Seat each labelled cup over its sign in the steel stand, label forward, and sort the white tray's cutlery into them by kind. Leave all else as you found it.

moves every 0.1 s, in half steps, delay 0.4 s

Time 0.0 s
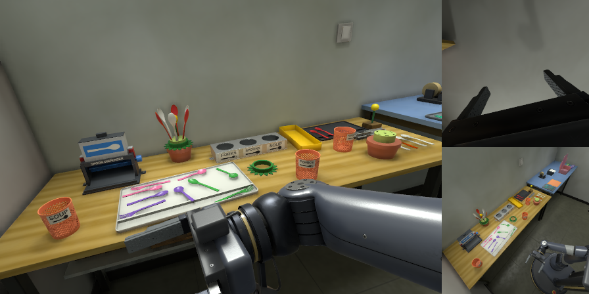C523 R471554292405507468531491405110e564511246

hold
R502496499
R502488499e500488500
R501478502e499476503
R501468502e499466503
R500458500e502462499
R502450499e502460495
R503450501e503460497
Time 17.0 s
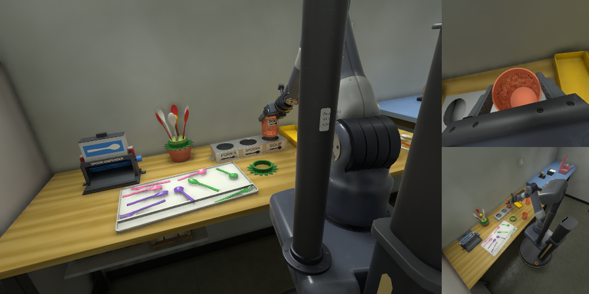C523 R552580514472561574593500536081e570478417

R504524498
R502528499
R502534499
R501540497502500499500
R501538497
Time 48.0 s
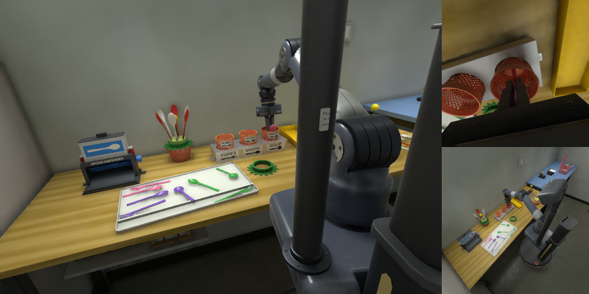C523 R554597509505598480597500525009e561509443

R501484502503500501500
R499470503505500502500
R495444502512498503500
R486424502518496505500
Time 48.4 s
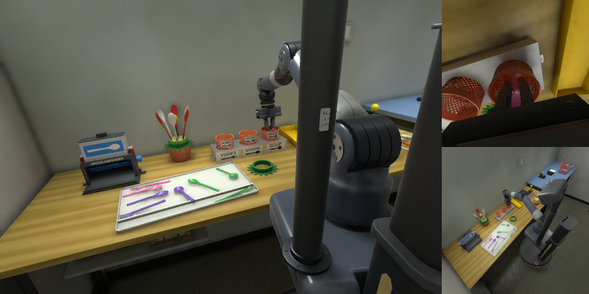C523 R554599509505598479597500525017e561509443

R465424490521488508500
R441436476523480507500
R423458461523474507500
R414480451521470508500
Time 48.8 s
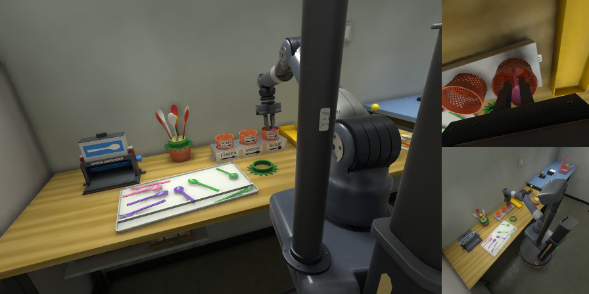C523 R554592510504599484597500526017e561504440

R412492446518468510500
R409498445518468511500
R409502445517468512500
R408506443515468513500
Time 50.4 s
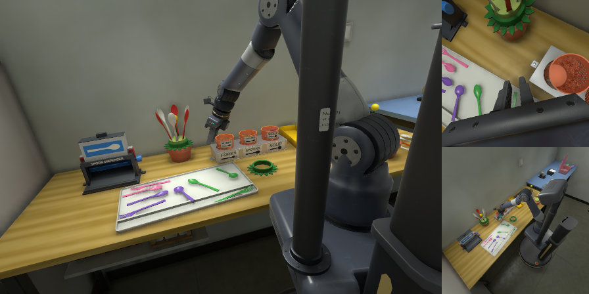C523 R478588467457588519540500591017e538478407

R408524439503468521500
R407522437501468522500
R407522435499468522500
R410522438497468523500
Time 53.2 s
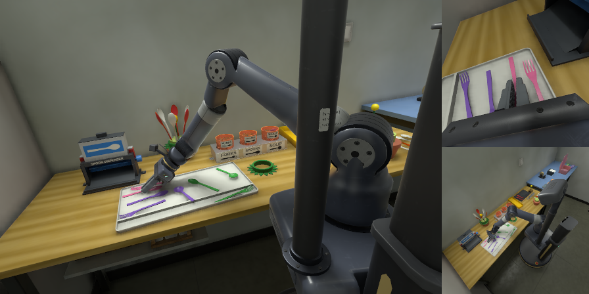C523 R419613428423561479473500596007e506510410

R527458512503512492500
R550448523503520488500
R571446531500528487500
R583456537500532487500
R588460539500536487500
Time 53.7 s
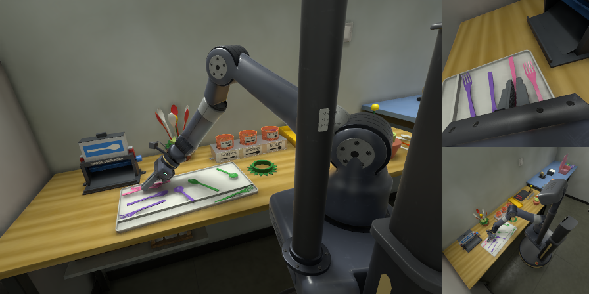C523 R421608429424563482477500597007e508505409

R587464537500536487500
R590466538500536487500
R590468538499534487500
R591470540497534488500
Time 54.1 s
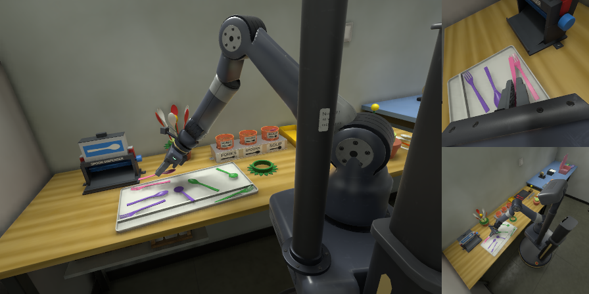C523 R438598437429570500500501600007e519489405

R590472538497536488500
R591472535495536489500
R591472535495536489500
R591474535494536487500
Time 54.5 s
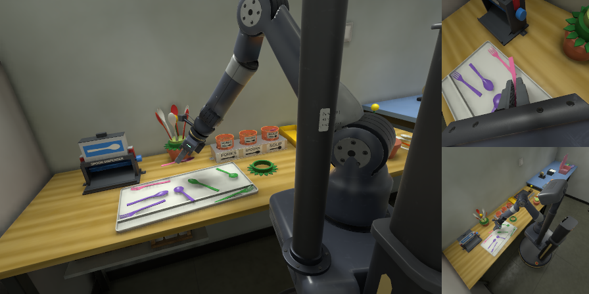C523 R457591446438577516526500597007e531479401

R592472537492536488500
R590474538493534490500
R590476538491534491500
R590476538491536489500
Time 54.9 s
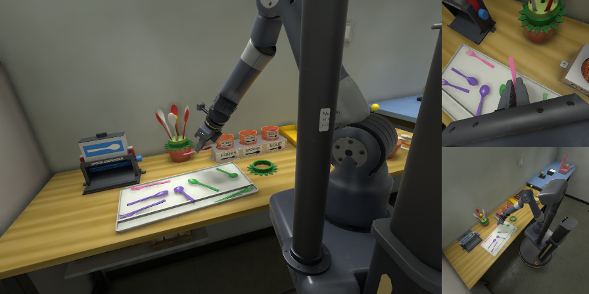C523 R477585454451582529551500586007e541472396

R591476540491536489500
R590476543489534490500
R586476544487534491500
R582478546485534491500
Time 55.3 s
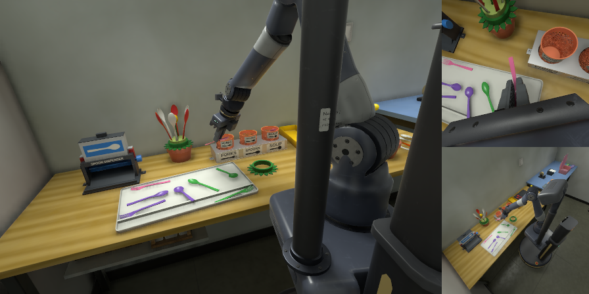C523 R496579462466587534572501570007e550468393

R582478550484534490500
R575482554482532490500
R564486559481528491500
R546490563479522492500
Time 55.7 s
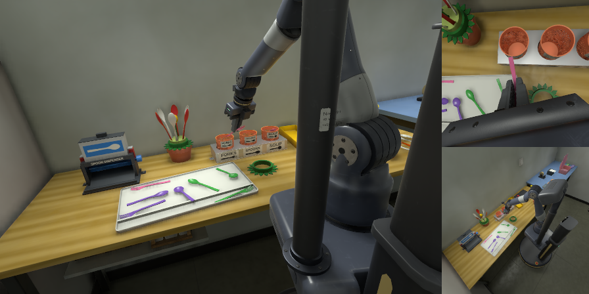C523 R514574471481593533587501549007e556467394

R528496562477516493500
R511502548482508495500
R502502528490502498500
R498500510497500499500
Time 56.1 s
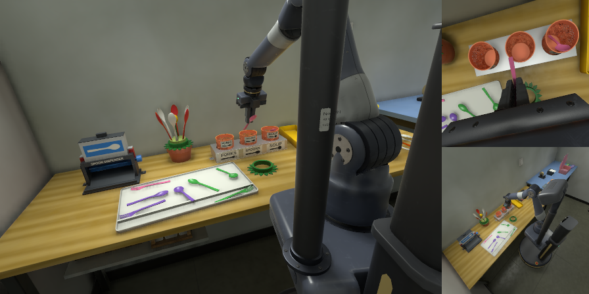C523 R528571484493597521596500529007e557471403

hold
hold
hold
R502498499500500500500
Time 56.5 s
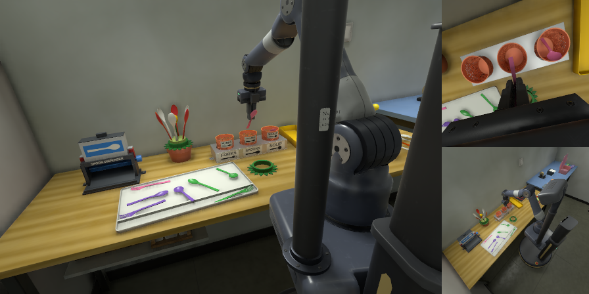C523 R529572492496599512597501525007e555476412

R502500499
R501506502497500499500
R498516505492500497500
R497532512483500497500
R496546520478500495500
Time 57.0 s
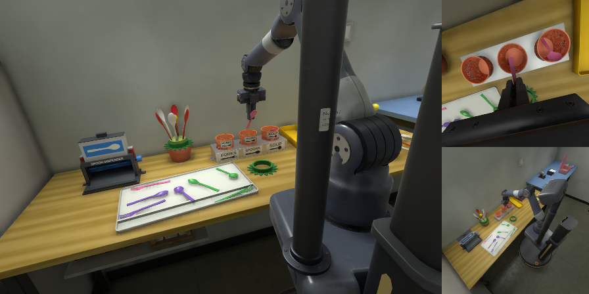C523 R529572492496599513597500525007e555476412

R495556522473500493500
R494556520473500493500
R497548517478500495500
R500538513485500496500
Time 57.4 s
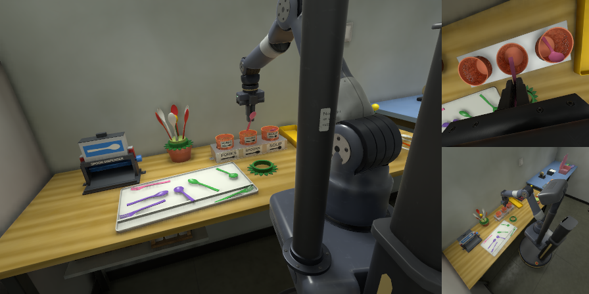C523 R528577494499600504597500525007e552484421

R498536510489500496500
R499534507492500497500
R500530504493500499500
R500522504496500500510
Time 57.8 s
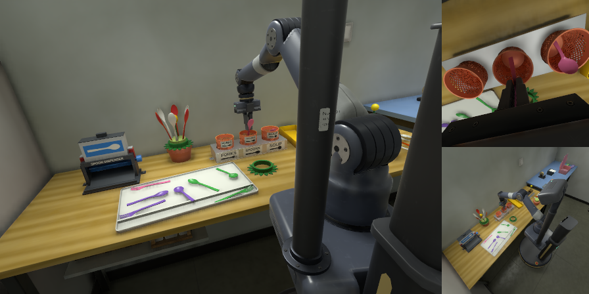C523 R527588498504599485597500525007e549499434

R501512502
hold
hold
R502496499
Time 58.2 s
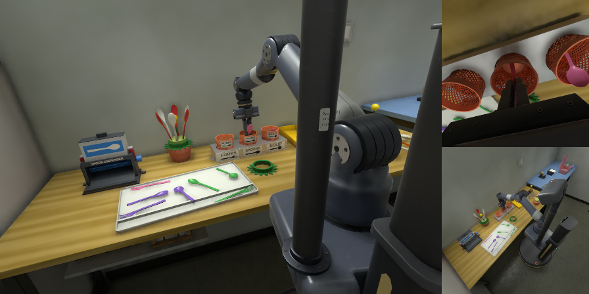C523 R527595500506598479597500525007e547505437

R501486502503500501500
R499472503505500502500
R497446503510498502500
R493424503513496505500
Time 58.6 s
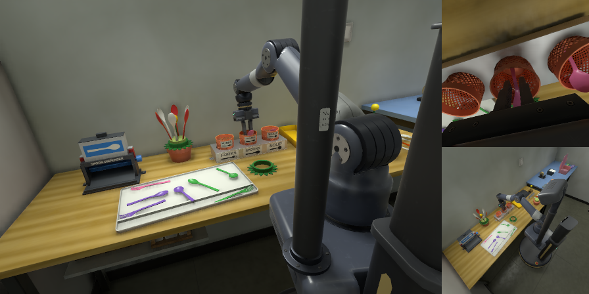C523 R527596500506598479597500525017e547507438

R479418492516490510500
R467432480516482515500
R463456473513480514500
R468482473509482511500
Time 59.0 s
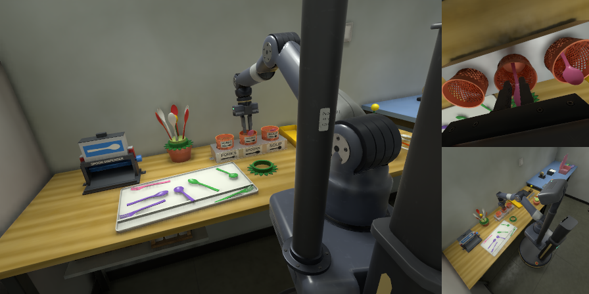C523 R525586502504599485596500526017e548500434

R469494475507484510500
R470494472506484508500
R469496470506482508500
R466500469507482510500
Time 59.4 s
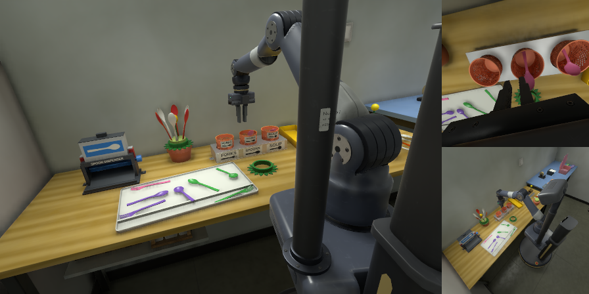C523 R518576497495600495592506540017e548489425

R464502468507482510500
R465502467509482509500
R465502467509482509500
R465500467509482509500
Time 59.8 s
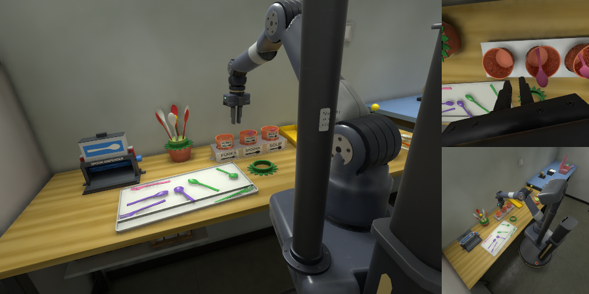C523 R510576491489599499585510552017e547484420

R465502467509482509500
R463502466509480511500
R452504458510476513500
R441506448513472514500
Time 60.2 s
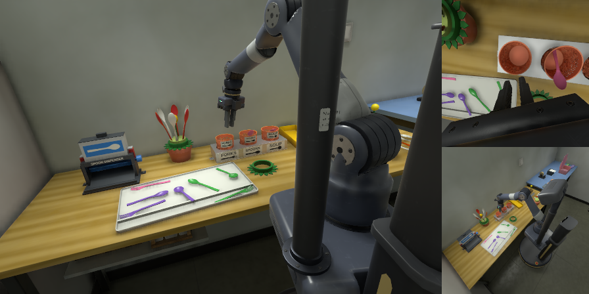C523 R502577484482598503576512564017e546481415

R436510441514468516500
R438510440514468516500
R435512439511468515500
R434516438509466516500
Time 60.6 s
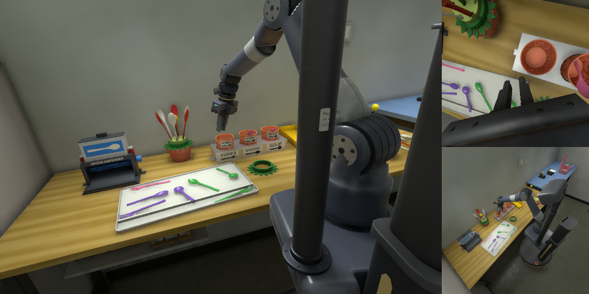C523 R492578475472596507562513577017e544477409

R435518439507466516500
R436520437507466515500
R436524437505466515500
R434526438503466516500
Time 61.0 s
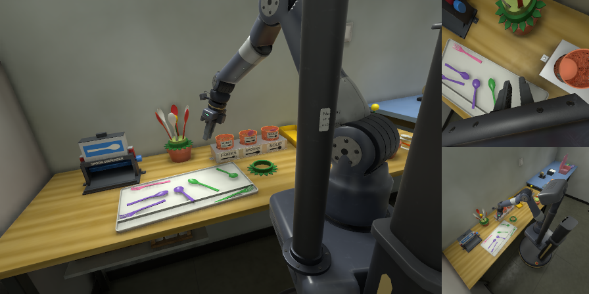C523 R477582462460591506540511591017e540476405

R437528439502466519500
R440528440500468520500
R453524451500474515500
R466518463500480513500
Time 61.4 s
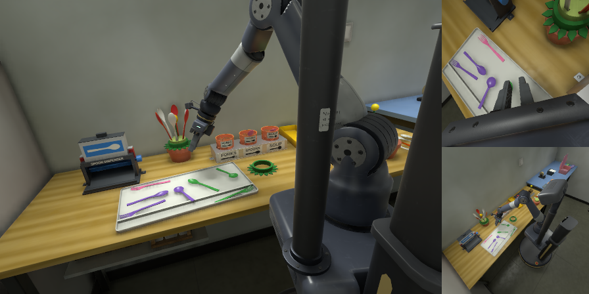C523 R462587449449586498514511599017e534479404

R469516466500484513500
R468516468499486512500
R467516467500484513500
R468516468502484514500
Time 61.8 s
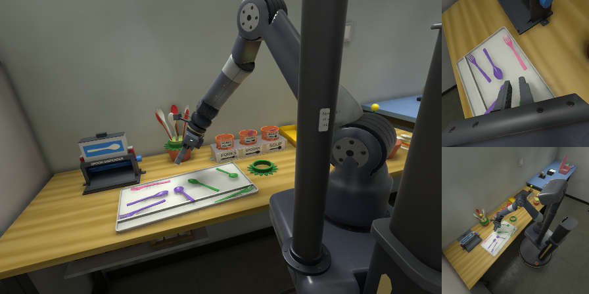C523 R452592439441580488494511599017e528483405

R470516468502486514500
R466518465500486515500
R459522457502482519500
R452526454505480522500
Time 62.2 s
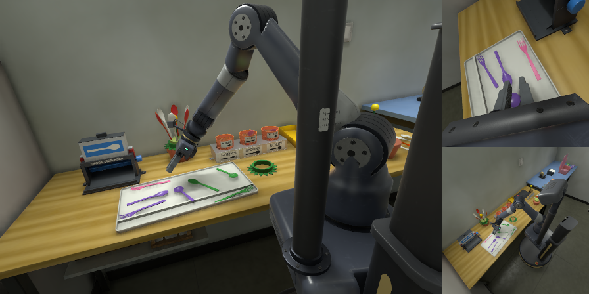C523 R443597431435573479480509597017e522489407

R460520461506486517500
R478512475503492512500
R492504488
R498500496501498502500
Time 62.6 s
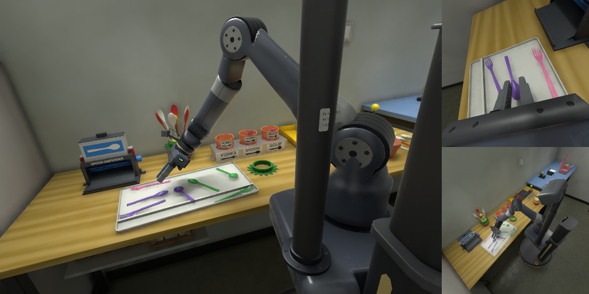C523 R434602422429564472466504594017e515495407

hold
hold
R498506496
R492516493
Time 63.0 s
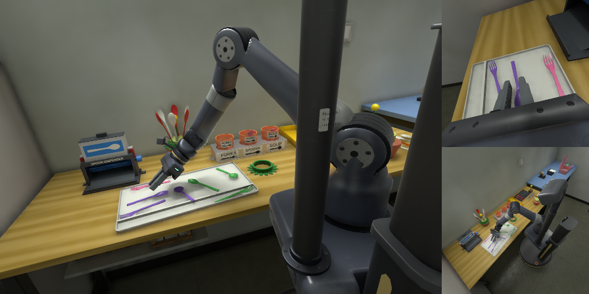C523 R431604419427561470462500593017e512498407

R488528492
R488534492501502502497
R493530494
R498522496500500500497
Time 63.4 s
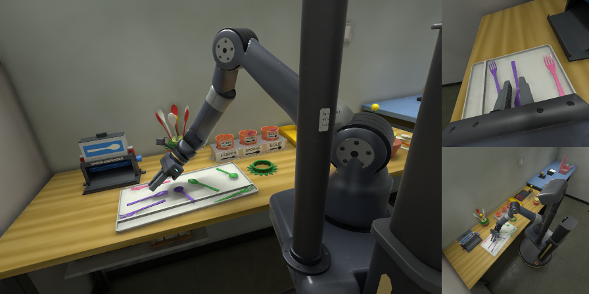C523 R430605418427561470462500593017e511500407

R499510498
R502504499500500500497
hold
hold
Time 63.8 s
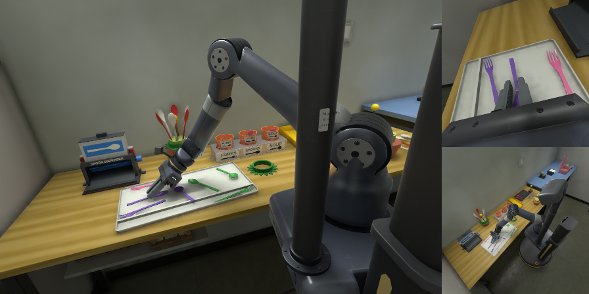C523 R428612417426561470463500593012e508505408

R502498499500500500497
hold
hold
hold
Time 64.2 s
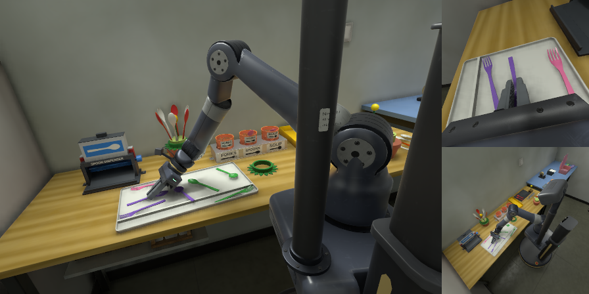C523 R428613417426561470463500593008e507505408

R503488501
R506474504501502497500
R523456512503510492500
R543448522504520489500
R561444534504528489500
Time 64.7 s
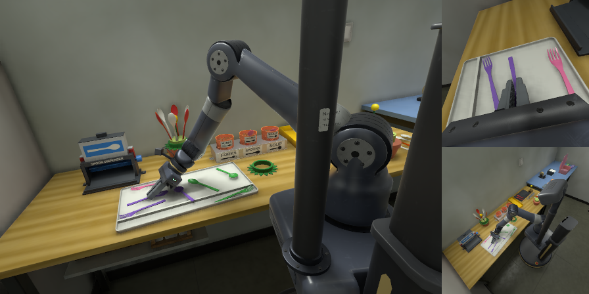C523 R428612417426561470463500593007e508504408

R569452541503532488500
R573456544500534487500
R575460543500534487500
R575462543501534488500
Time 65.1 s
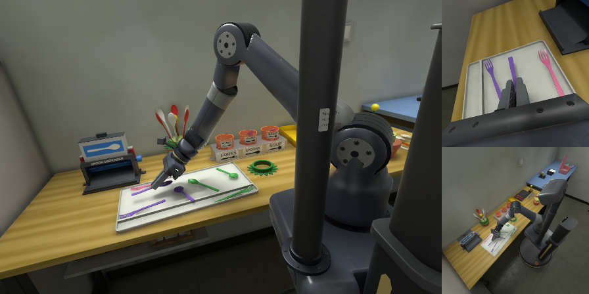C523 R436602422427566482476500597007e516492404

R576464540501536488500
R576464542499536489500
R576466540497534488500
R578466541497534488500
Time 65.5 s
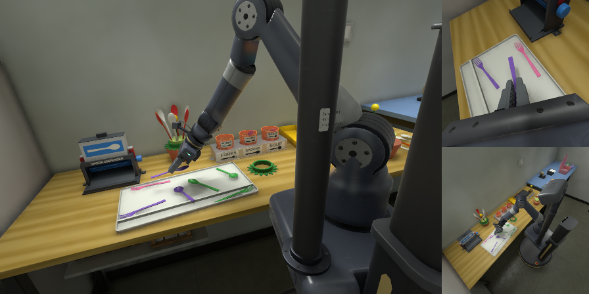C523 R452593432432573501501500600007e528480400

R578468541497536488500
R578468541498536490500
R578470541496534491500
R578470541493536490500
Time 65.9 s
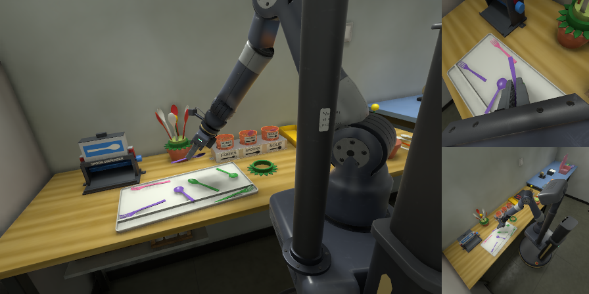C523 R468585441441579517527500596007e539472395

R578470541493536490500
R576472540493534490500
R578472541491534491500
R577474544491536491500
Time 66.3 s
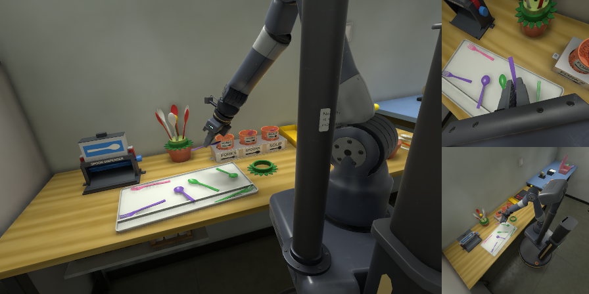C523 R485579450453584528552500585007e549467390

R575476543491536489500
R575476545489534490500
R573476548488534492500
R569480550485534491500
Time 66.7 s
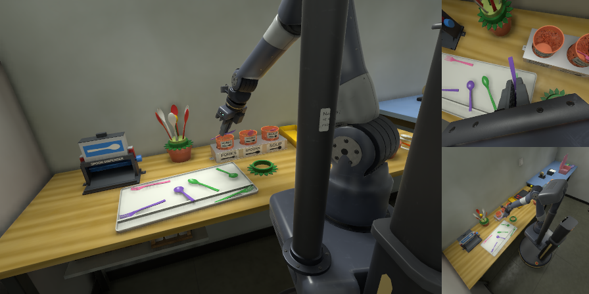C523 R502573459467588534572500569007e556464387

R567486551485532491500
R563492557483530492500
R554498561481528491500
R539510566479522492500
